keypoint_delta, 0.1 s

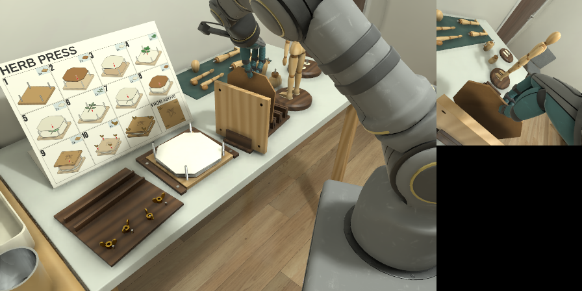R 73 390 790, 0 100 0, 63 0 78, 0, tips 13 33 104, 18 44 105, 4 44 105. Base. Camera 586, -2 61 79, 100 2 0

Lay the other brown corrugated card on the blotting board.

R504430501491500508494500505t502515494i499492496m500495497 B500500500
